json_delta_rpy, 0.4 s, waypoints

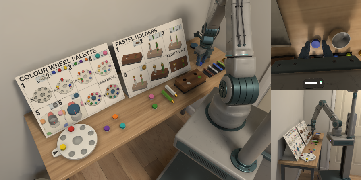R 346 -362 21, 0 1 -100, -30 -95 0, 33. Base. Camera -2 668 893, 43 -52 -74, -77 -64 0

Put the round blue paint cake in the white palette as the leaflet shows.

{"arm": {"position": {"x": 0.0, "y": -0.2, "z": -0.3}, "grip": 0.00}, "base": {"forward": 0.1, "left": 0.0, "turn_left": 0.0}}
